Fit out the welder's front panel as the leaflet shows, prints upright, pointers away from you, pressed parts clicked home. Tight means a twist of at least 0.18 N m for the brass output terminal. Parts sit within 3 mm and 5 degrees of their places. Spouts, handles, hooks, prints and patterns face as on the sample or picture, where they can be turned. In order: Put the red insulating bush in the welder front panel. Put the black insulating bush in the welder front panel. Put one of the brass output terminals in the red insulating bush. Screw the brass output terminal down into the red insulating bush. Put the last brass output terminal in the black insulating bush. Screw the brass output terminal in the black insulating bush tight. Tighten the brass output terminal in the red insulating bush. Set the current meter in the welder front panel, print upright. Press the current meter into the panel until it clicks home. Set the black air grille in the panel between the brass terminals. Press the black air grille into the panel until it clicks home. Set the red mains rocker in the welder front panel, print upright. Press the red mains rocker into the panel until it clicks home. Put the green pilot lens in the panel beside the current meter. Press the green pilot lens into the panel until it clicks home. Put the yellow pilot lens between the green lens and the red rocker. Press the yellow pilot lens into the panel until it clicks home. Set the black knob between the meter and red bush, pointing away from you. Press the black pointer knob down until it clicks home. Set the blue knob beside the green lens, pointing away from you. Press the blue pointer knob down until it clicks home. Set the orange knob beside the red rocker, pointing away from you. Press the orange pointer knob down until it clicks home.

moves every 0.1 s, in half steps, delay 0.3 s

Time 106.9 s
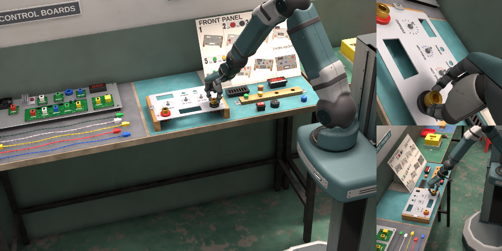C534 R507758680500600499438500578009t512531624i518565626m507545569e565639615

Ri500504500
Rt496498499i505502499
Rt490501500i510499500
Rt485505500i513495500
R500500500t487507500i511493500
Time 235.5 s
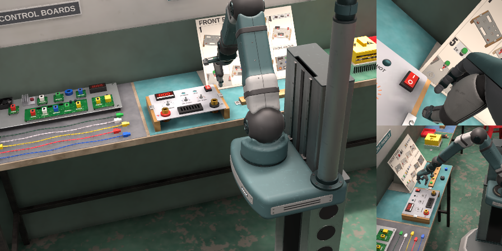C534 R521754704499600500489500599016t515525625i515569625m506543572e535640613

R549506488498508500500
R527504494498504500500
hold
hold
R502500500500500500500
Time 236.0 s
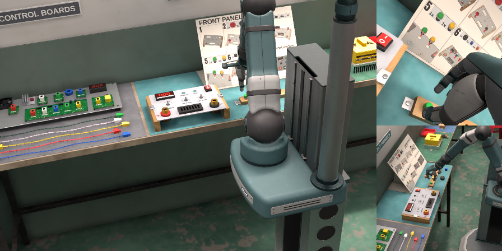C534 R536755700500600500499500600016t515525625i515569625m507543574e540639611

hold
hold
B496500500
B488500500
B481500499
B483500499
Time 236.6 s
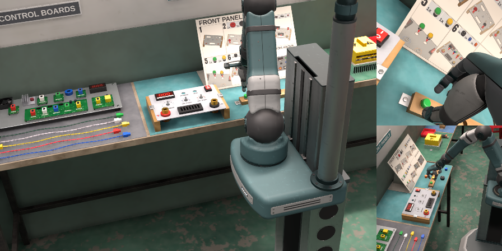C534 R537756700500600500500500600016t515525625i515569625m507543574e541639611

hold
hold
hold
hold
hold
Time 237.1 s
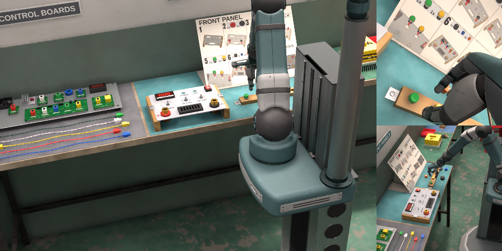C534 R543756701500600500500500600016t515525625i515569625m507543574e547639612

hold
R491518505500498500500
R487536508
R484548510500496500500
R484548510
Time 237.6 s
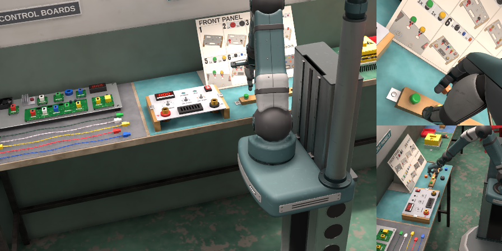C534 R542757701500600500499500600016t515525625i515569625m507543574e546639613

R489542504
R496530501
R500516500
hold
hold
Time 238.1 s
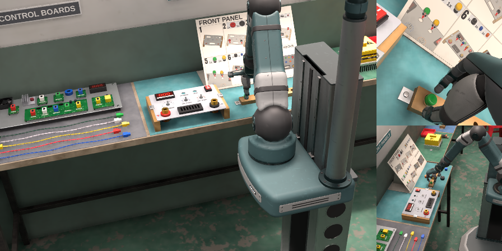C534 R539768703500600500498500600016t515525625i515569625m507543574e545645621

Rt500506500i500495500
hold
Rt500506500i500495500
Rt500505500i500494500
Rt499505500i500494500
Rt500505500i500499500
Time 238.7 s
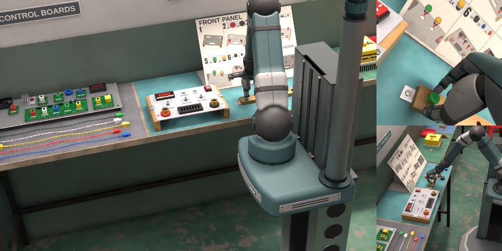C534 R539768703500600500498500600010t515529625i515565626m507543574e545645622

Rt500504498i501494498
Rt501510496i502487496m500500498
Rt501516494i503481493m500500497
Rt502518494i504480493m500500497
Rm500500497
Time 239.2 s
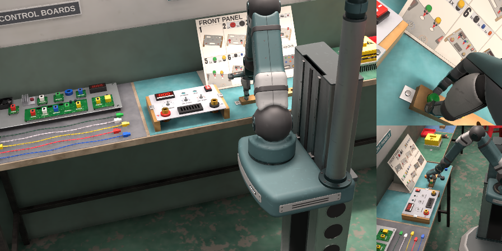C534 R539768703500600500498500600005t515533625i515563626m507543574e545645622

Ri503481493m500500497
Rm500500497
Rm500500497
hold
R498498498m500500497
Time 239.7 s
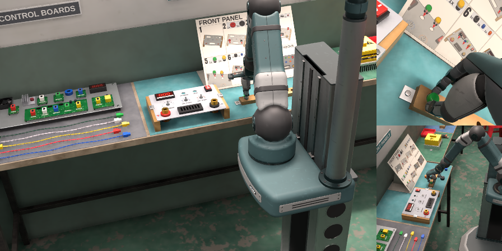C534 R539768703500600500498500600003t515534624i517562626m507544569e545645622

R498486498
R500474500m500500497
R498462500
R494452501500498500500
R474442500500494500500t503517494m500501499
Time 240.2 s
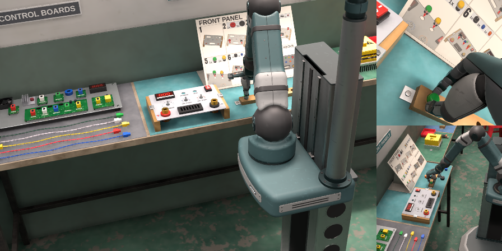C534 R539766703500600500498500600003t515534624i516562626m507544565e545644620

R451438502500490500500
R422450503500484500500
R402470506500480500500
R390486506500478500500
R386494505500478500500
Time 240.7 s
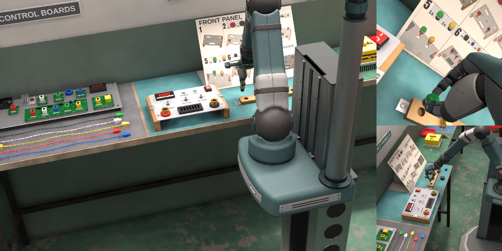C534 R530752703500600500490500600004t516534624i516561626m507545563e542639612

R384498505500480502500
R384498505500480502500
R384498503500480500500
R388500504500480500500
R396508503500482500500
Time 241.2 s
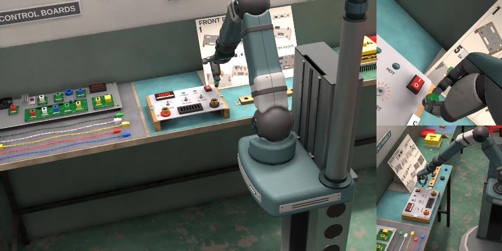C534 R504750705500600500474500596004t516534624i516561626m507545563e533641614

R411516501500486502500
R439524500502492502500
R468528499502496502500
R488518498
R496506499
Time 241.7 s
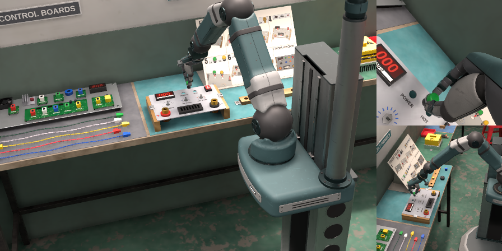C534 R479752706500600499459501591004t516534624i516561626m507545563e523647618

R500500500500500500500
R500500500
R500500500500498500500
R500502500506494499500
R500504500511490498500
R500504500507492497500
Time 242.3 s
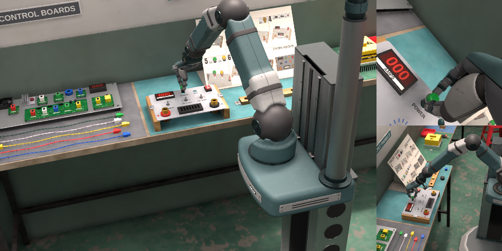C534 R477756706500600500458500591004t516534624i516561626m507545563e522648619

hold
R500500500500500500500
hold
hold
hold
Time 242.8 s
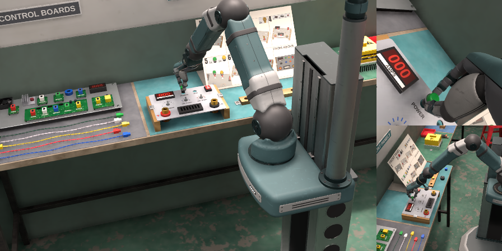C534 R477756706501600504453497588004t516534624i516561626m507545563e522648619

R500502498
R500506498
R500506500
R500508500
R500508500
R500510500
R500510500
R500510500
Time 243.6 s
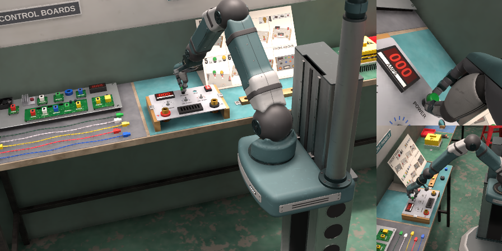C534 R477758706501600504453497588004t516534624i516561626m507545563e521649620

R500510500
hold
hold
hold
Rt501513496i502485495
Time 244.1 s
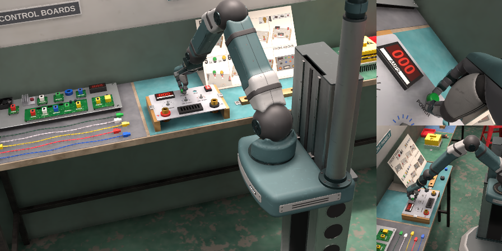C534 R477761706501600504453497588004t516534624i516561626m507545563e521650621

Rt500504499i500495499
Rt500499500i500501500
Rt500497500i500503500
Rt500495500i500505500
Rt500493500i500506500m500499505
Rt500495500i500503500m500499506
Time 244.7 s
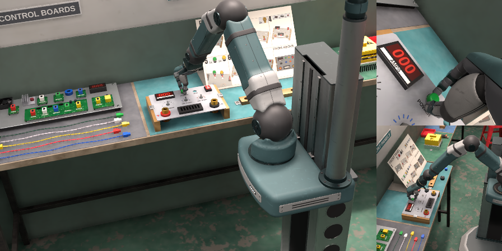C534 R477761706501600504453497588006t516532625i516563626m507545563e521650621

Rt499498500m500500506
R500498500m499500506
R500490500m499500505
R502482500t500505500i500494500m500500504
R502478500496504501500t500505499i500494499m500500502
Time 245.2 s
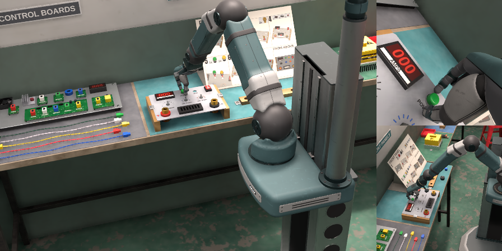C534 R477760706501600504453497588015t516526624i516568626m507544569e521650621

R502480500491508503500t500504500
R502488500491508503500t500506499i500493498
Rt500501500i500499500
R500500500t500504499i500495499m500500499
Rt500502501i500499501m500500501
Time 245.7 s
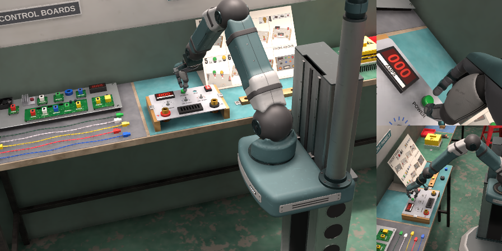C534 R477756706500600501457499590007t515531624i516562625m506543574e522648619

Ri500498501m500500501
Rt499503501i500498501
Rt500504499i501496499m500500499
Rt501511496i502489496m500500497
R500504500t500501500i500499500m500501500
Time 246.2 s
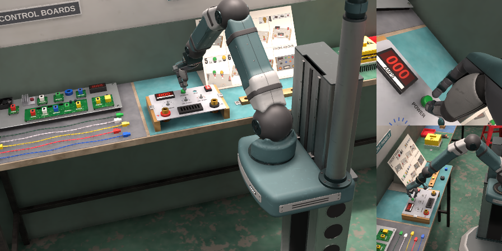C534 R477756706500600500457500591001t516535625i516559626m506543574e522648619

R500510500i499503501m500500501
R500514500
R500514500
R500512500
R500516498i500501501
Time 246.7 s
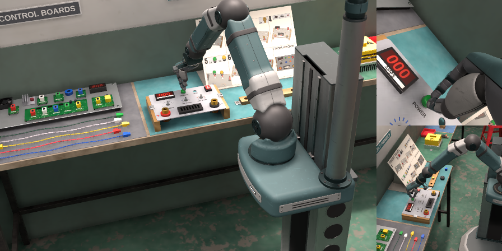C534 R477758706500600500457500590000t515538624i516556625m506544574e522649620

R500520498i500502501
R503526496
R503530496
R501530496i499502501
R501534496
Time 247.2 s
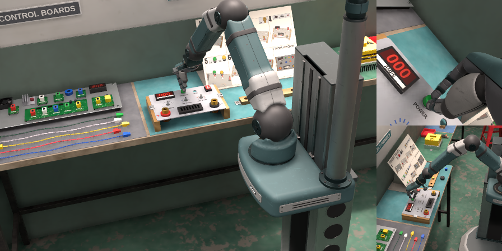C534 R477758706499600501457499591000t515538625i516556625m506543574e521650621

R503538496i499503501
R503540496t500501499
Ri499504501
hold
Rt501502499i500502501
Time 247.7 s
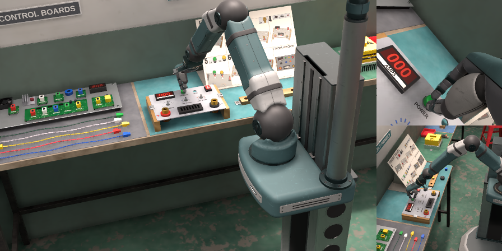C534 R477759706499600502458498591000t515536625i516555625m506543574e521650621

R503536496t501508498i501495499m500500498
R503526496t502515495i502488495m500500497
R503514494t502518494i502486494
R503504494t502512496i502491496
R503494494t501499499i500501499m500500501
R509480497t500486501i499512500m500500502
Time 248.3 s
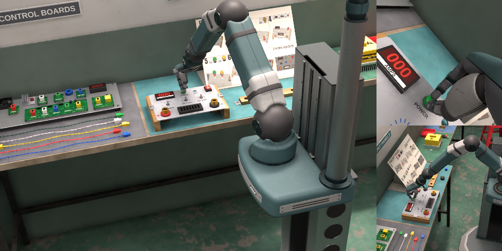C534 R477759706499600501458499591000t515540623i516555625m506544572e521650621

R521470497500502500500t500483502i499514501m500500502
R547472498500508500500i499512501m500500502
R575480498500514500500t500495501
R596490498500516500500i500501500
R606498497500518500500
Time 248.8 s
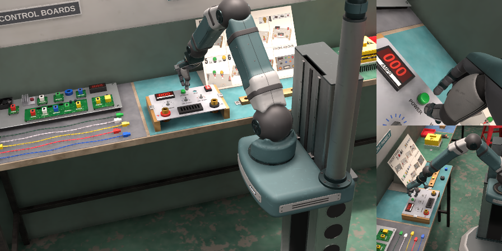C534 R481754706500600500460500592015t515526624i515568625m506544574e524646618

R610504498498520500500
R609506500498520500500
R612506498500520500500
R614506499500520500500
R614504499500522500500
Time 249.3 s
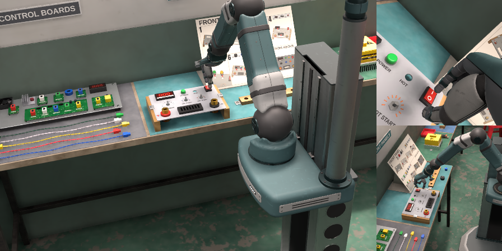C534 R507753705500600500476500597016t515525625i516569625m506544574e534641615

R612504498500522500500
R612504498500522498500
R612506498500522498500
R604506497500520498500
R592504497498518500500
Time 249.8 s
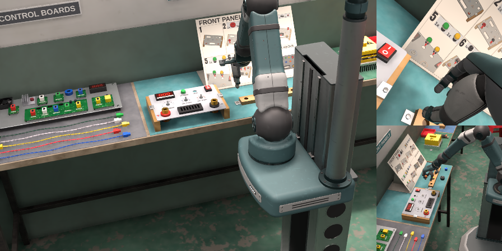C534 R535754705500600500495500600016t515525625i516569625m506544574e544640614

R569502499498514500500
R549502500500508500500
R526502500500504498500
hold
hold
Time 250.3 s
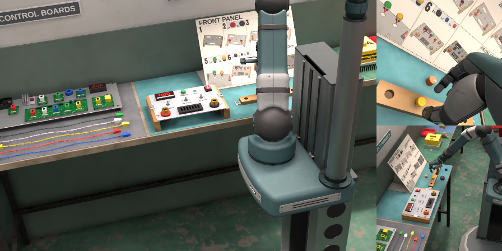C534 R555755705500600500509500600016t515525625i516569625m506544574e551640614

hold
R493518503500498500500
R489536508
R486548512500498500500
R488550510500498500500
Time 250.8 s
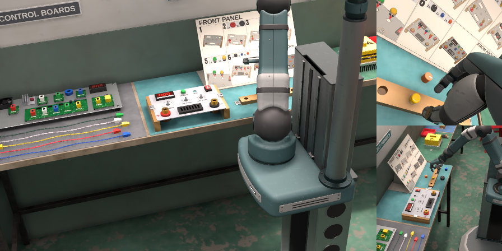C534 R556757705500600500510500600016t515525625i516569625m506544574e551641615

R491542505
R495530503
R498514502
hold
R500500498
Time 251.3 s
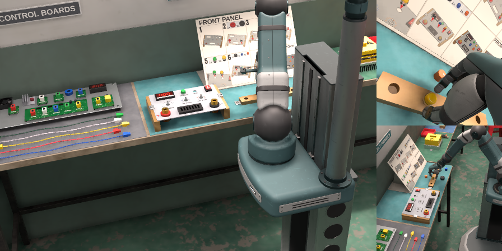C534 R554768707500600499508501600016t515525625i516569625m506544574e551647623

Rt500506500i500495500
hold
Rt500506500i500495500
Rt500505500i500495500
Rt500505500i500495500
